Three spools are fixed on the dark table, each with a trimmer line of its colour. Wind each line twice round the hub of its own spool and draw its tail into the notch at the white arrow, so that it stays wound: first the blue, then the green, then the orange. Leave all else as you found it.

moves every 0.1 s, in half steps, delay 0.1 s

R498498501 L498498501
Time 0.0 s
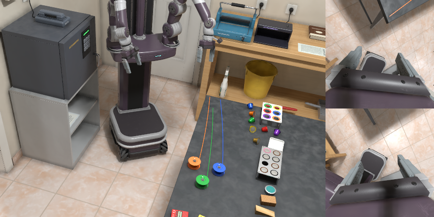C537 R479798733532594491443511418094e448690781 L587786749498594465421478443094e548689806

R498496501 L498496501
R500488500e500488500 L498488501e500488500
R500476500e501476497 L500476500e502476499
R498464501e501464497 L500464500e502464499
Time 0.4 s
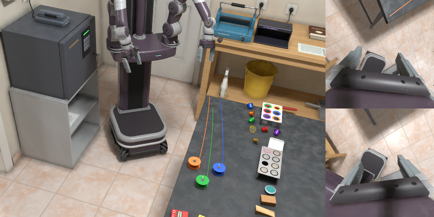C537 R479796733532594491444511418094e448689781 L587785749498594465421478443094e548688806

R498454501e499458503 L498454501e498458501
R498444501e497454509 L498444501e495454506
R498446501e498456508 L498446501e495456503
R500454500e499458503 L498452501e498456501
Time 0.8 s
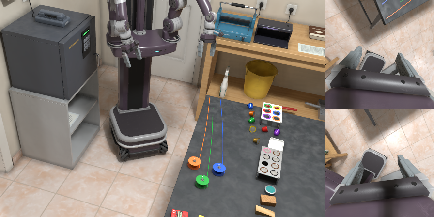C537 R478786733532594491444511418094e447681782 L587775749498594465421478443094e548680807

R500458500e501456497 L498456501e500456500
R501456502e502456499 L500456500e500458500
R499458503e500458500 L500458500e502458499
R498458501e500458500 L498458501e502458499
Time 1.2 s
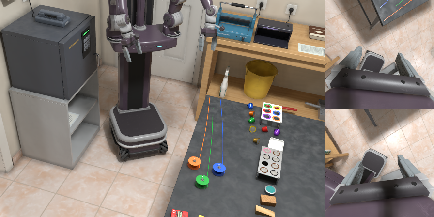C537 R479777733532594491444511418094e447671783 L587765749498594465421478443094e548671807

R498456501e500456500 L498456501e500456500
R498454501e500456500 L498454501e500456500
R500456500e500456500 L498456501e500456500
R500456500e501456497 L500456500e500458500
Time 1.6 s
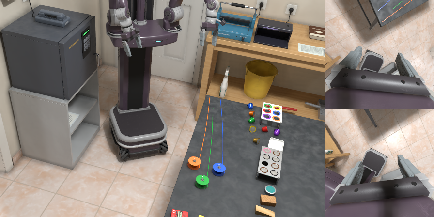C537 R479768734532594491444511418094e447662783 L587757749498594465421478443094e548662807

R498458501e501458497 L500458500e500458500
R498458501e500458500 L498458501e500458500
R498460501e500460500 L498458501e502458499
R498458501e500458500 L499456503e500458500
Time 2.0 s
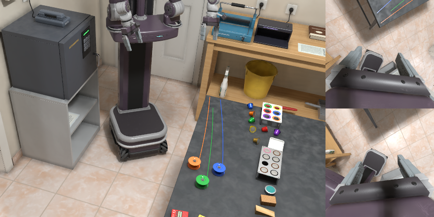C537 R479759733532594491444511418094e447653783 L587748749498594465421478443094e548653807

R500456500e500458500 L499458503e500458500
R500462500e501458494 L498462501e503458498
R500474500e504464488 L500474500e507464493
R498488501e503480491 L500486500e504480495
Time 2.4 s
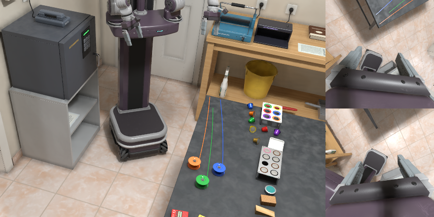C537 R479751733532594491444511418094e448645782 L587740749498594465421478443094e548644807

hold
hold
hold
hold
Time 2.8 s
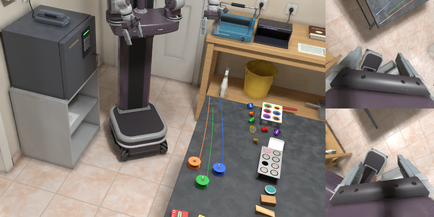C537 R479751733532594491444511418094e448642781 L587739749498594466421478443094e549642806

hold
B502499500
B506496500
B512492500
B517488500
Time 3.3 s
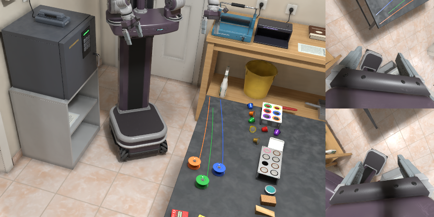C537 R478750733532594490444511418094e448642780 L587739748498594465421477443094e548642805

B523485500
B529482500
B534478500
B538474500
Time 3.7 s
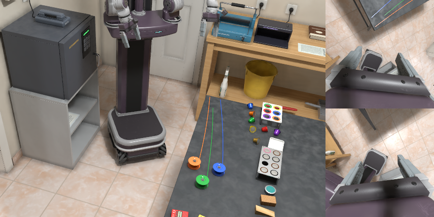C537 R476750722532594490444511418094e445642769 L584739738498594465421477443094e546642794

B543472499
B547470499
B551466500
B554464500
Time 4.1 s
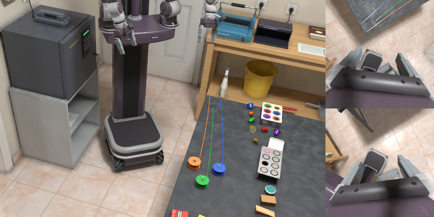C537 R470750702532594490443511418094e440642749 L578739717498594465421477443094e540642774

B557462500
B560461499
B561460500
B563459500
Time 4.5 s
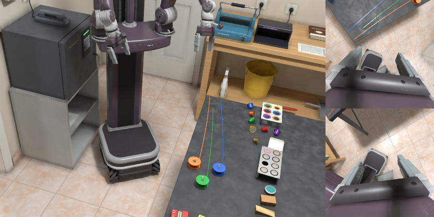C537 R463750674532594491443511418094e432642722 L571739689498594465421478443094e533642747

B563458500
B564458499
B563459499
B562459500
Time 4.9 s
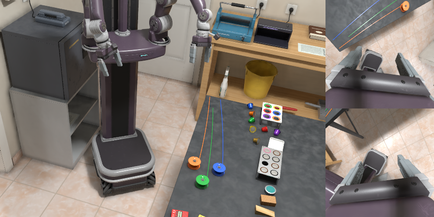C537 R455750644532594491443511418094e424642691 L563739659498594465421478443094e525642716

B562459500
B559461500
B556463499
B553465499
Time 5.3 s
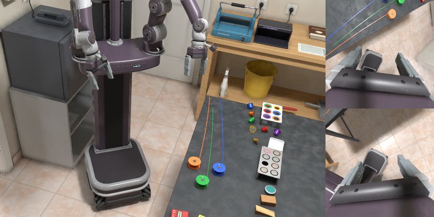C537 R447750614532594491443511418094e417642661 L555739628498594466421478443094e517642686

B551467500
B547469500
B543472500
B538475500
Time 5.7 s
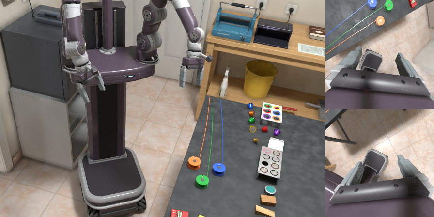C537 R440750589532594491443511419094e410642637 L549739604498594466421478443094e511642661

B533478500
B528482500
B523486500
B517489500
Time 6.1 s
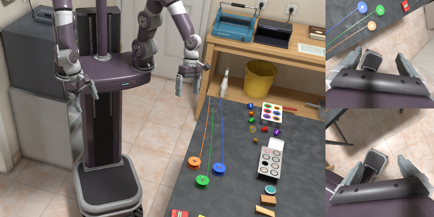C537 R436751572532594491443512419094e406642620 L544739587498594466421478443094e506642645

B511492500
B506496500
B503498503
B506496512
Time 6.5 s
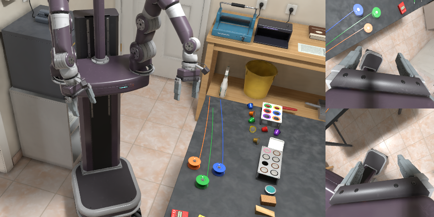C537 R434750566532594491443512419094e404642614 L543739581498594466421478443094e505642639

B513492524
B520488535
B525484545
B531481555
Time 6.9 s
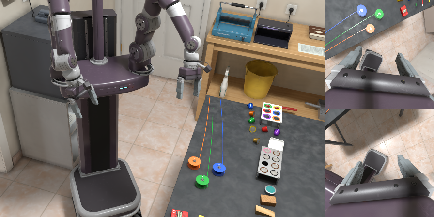C537 R439750562533594492448511415094e405642606 L546739583500594465424477439094e504642637

B535478563
B539476570
B543475576
B546475580
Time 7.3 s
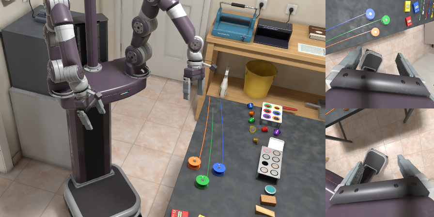C537 R451750545534594498464511407094e410642584 L553739585506594466436477426094e502642632

B546474581
B546473583
B545474580
B544475577
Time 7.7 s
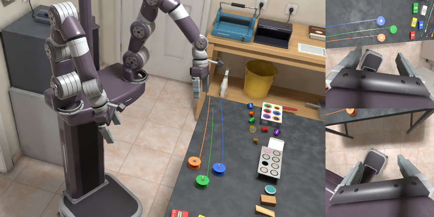C537 R472751528533594506487511402094e423642557 L562739590514594468455478413094e502642625

B541476572
B537478566
B532481557
B527484548
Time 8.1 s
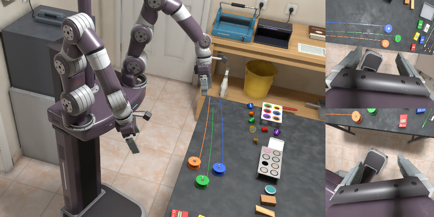C537 R494751517531594513508512401094e440642535 L569739597520594472475478406094e503642618

B521486539
B514490527
B508495515
hold
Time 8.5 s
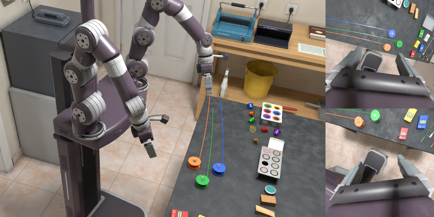C537 R507751514529594517519512403094e451642525 L572739602523594475486478404094e503642615

hold
hold
hold
hold
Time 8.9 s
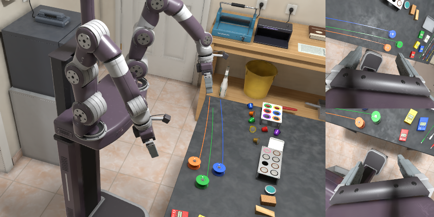C537 R508750514529594517520511403094e452642524 L572739603524594475487477403094e504642615

R494500470504512499500 L510508510514528495496
R486498444508522497500 L520518525528556491491
R482498432509528496500 L523524530533568492500
R480500433508528497500 L523524530533570492487
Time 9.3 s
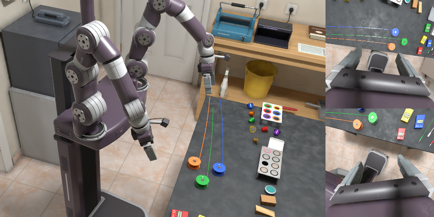C537 R507750508531593518513514402094e453643523 L574741605522595479467487406094e507642615

R476500434508528497500 L523524530534572493500
R474500435508528497500 L523526530533572494494
R473500436509530499500 L522526528532570497500
R471500437507530500500 L522526528530570498496
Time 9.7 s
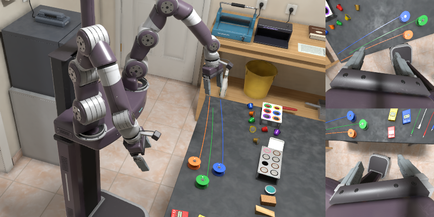C537 R503750495538591517494521402094e453643519 L579746611519598491425508434077e515645615

R468498437506528498500 L521526527532572500500
R465498439508528497500 L519528528530572501496
R463500440509528499500 L518528526531572503500
R461500440509528499500 L520528525529572504495
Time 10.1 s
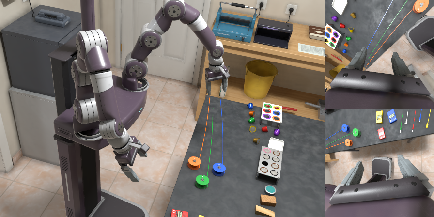C537 R497750482543589515475527407094e453644513 L584752617517598503403517483069e522649614

R459498441508528497500 L519528524529572507500
R457500445508530497500 L520530525527570508496
R454500444509530499500 L518530526528572509500
R452500445509528499500 L517532525530572511496
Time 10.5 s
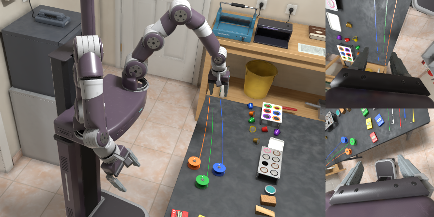C537 R489750470548587512458534416094e451646506 L588759622517598514408511537060e529653614

R451498447509528499500 L516532523528572512500
R453498450506526498500 L518532522528572512495
R467498467504518499500 L518532522527572515500
L516534520529570517496
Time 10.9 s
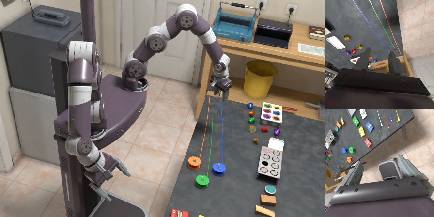C537 R479750459551586508443540428094e447648499 L592766627518595524439492579051e536658613

L516536520529570517500
L516536520527570518496
L516536520527570518500
L514538520526570521496
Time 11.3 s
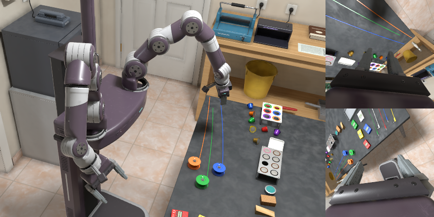C537 R478750457551586507441541431094e446648498 L596774630520592532487470594043e542664612

L514538517526570521500
L513538515528570522495
L513540515529570521500
L513540515528568522496
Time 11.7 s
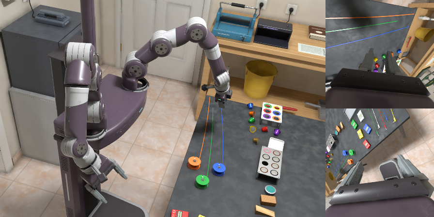C537 R478750457551586507441541431094e446648499 L599782634524589538539455580034e548672612

L513542515528568522500
L513542515529568524496
L512544514529568524500
L511544512529568524495
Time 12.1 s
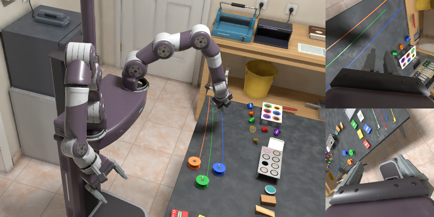C537 R478750457551586507441541431094e446648499 L602791637529586542578453541026e553680613

L512546511530568523500
L510544510528564522500
L505526507517540515500
L499508503508516504500
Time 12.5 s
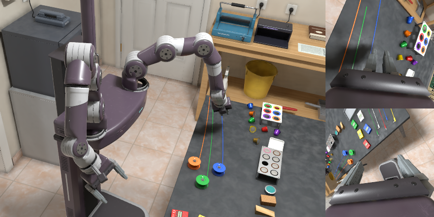C537 R478750457551586507441541431094e446648499 L605801639535583544593465490021e558689613

hold
hold
hold
hold
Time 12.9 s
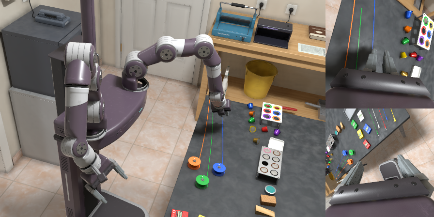C537 R478750457551586507441541431094e446648499 L605802639537582544593468482021e558690613

hold
R497498502 L497496502
L497496502
hold
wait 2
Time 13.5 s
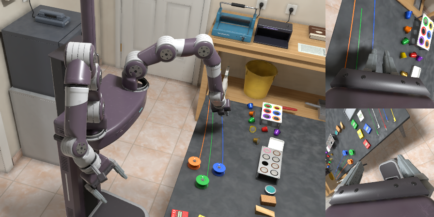C537 R477750458551586507441541431094e446648499 L605802640537582544593468482021e558690613

L500528510483500517500
L501556516467500530500
L504556512464500530500
L503538508470500521500
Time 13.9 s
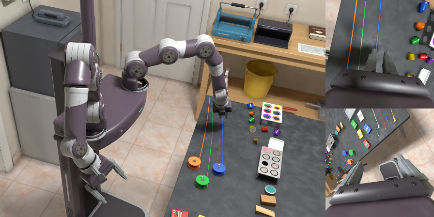C537 R477750457551586507441541431094e446648499 L605810641525591532597479487021e560693619

L501528504475500517500
L497526502475502520500
L493532497468502527500
L494532492463502528500
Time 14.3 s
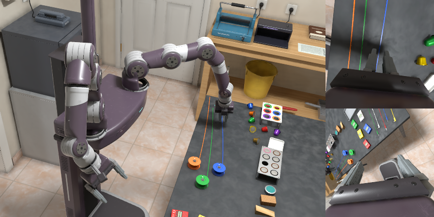C537 R477750458551586507441541431094e446648499 L605816642510598515599491490021e562700626

L496530491473502517500
L497524495
L497520499
L497516499
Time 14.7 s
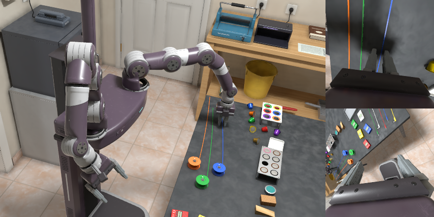C537 R478750458551586507441541431094e446648499 L605822641499600500599500490021e563709631

hold
L497502499
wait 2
L497506499
L497510499
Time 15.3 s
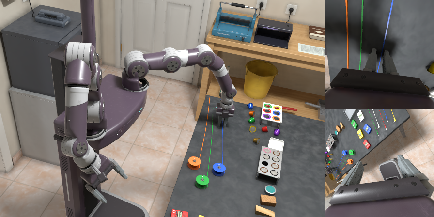C537 R478750458551586507441541431094e446648499 L605824641500600500599500490021e563711632

hold
hold
hold
L497510499500500500479
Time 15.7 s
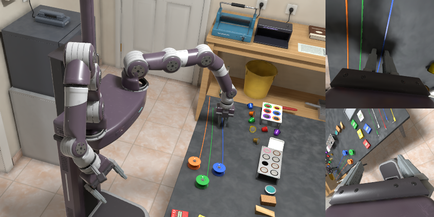C537 R477750458551586507441541431094e446648499 L605824641500600500599500490021e563712632

hold
L501500502500500500509
hold
hold
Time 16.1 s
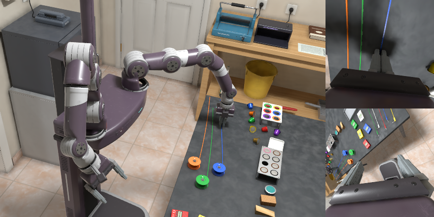C537 R477750458551586507441541431094e446648499 L605824641500600500599500490012e563712632

hold
hold
L497502502502500499489
L494500502503502498500
L488478496515518494500
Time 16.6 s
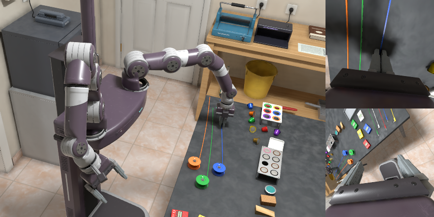C537 R477750458551586507441541431094e446648499 L605824641500600500599500490001e563712631

L476450490529536492500
L469436483532548490500
L462436480530550491500
L460442477526550492500
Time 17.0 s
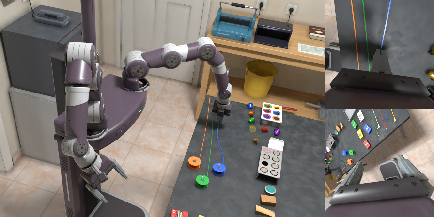C537 R478750458551586507441541431094e446648499 L600815639509598517593498464001e562699625

L458446475523550491500
L452448473521552492500
L445446470520554491500
L437448466518558490500
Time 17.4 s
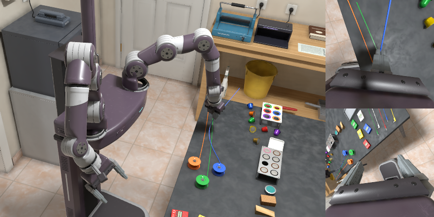C537 R478750458551586507441541431094e446648499 L591804634523593528574502433001e557685618

L435450460518560490500
L438456456518558490500
L440460452516560491500
L442466448516560491500
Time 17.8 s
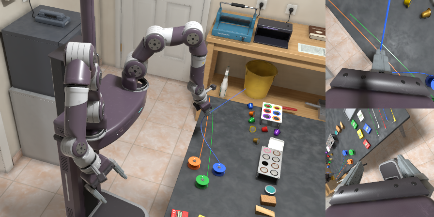C537 R477750458551586507441541431094e446648499 L578794626542587526540507409000e544676612

L441470443516560491500
L444474437520558494500
Re500498500 L452478434529554497500e397496457
L465486429535552498500
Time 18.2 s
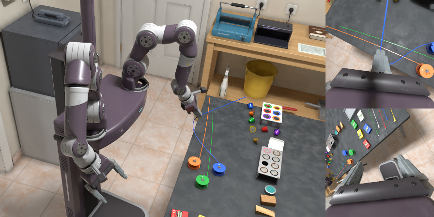C537 R477750458551586507441541431094e446648499 L566788613555582517500520402000e536671605

L476492419535552498500
L496502413529552497500
L522514405520554494500
Re500498500 L527516420510542493500e494528470
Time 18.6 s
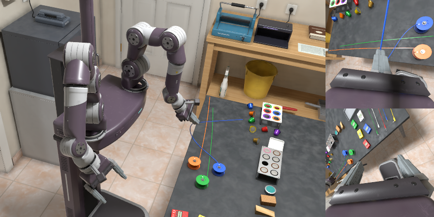C537 R477750457551586507441541431094e446648499 L563787596564576513467542415000e523673592

L515508458502522496500
hold
hold
hold
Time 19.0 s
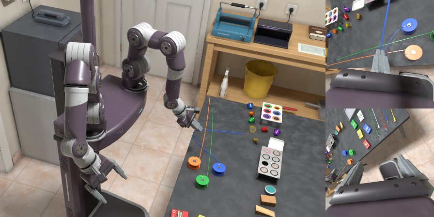C537 R477750457551586507441541431094e446647498 L566789588567574505456545422000e522677588

hold
hold
L502500503
hold
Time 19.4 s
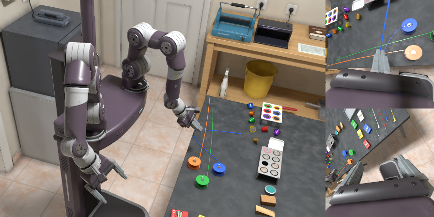C537 R477750457551586507441541431094e446648498 L566789588567574505456544422000e522677588

hold
hold
Re500498500 L527522472493512497500e505530507
Re500496500 L549546441487522495500e510560508
Re501498497 L555562428487520495500e519576489
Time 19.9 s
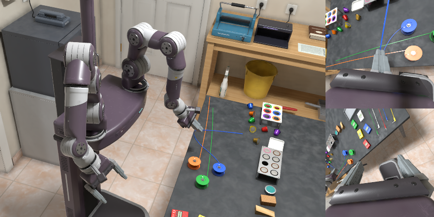C537 R477750457551586507441541431094e446647498 L568790586567574502454544422000e523679589

L546566422491510497500
L529572419490500500500
L512570419487492502500
L496558425481484501500
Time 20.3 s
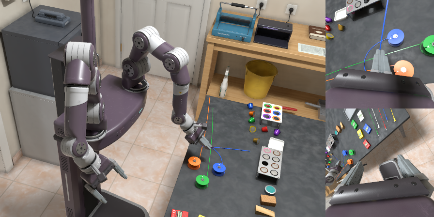C537 R477750457551586507441541431094e446647498 L578805570569572491450539423000e528695582

L488540430476478500500
L489524442471474501500
L495514450470472502500
L502508457471472503500
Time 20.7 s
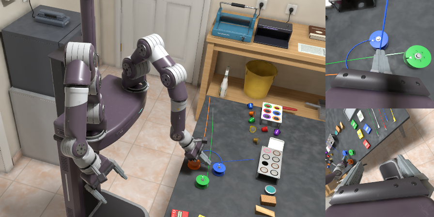C537 R477750457551586507441541431094e446647498 L577814556570571491462526411000e525706572

L507506464473474504500
L513502469473472504500
L518500473473472504500
L520502476475472503500
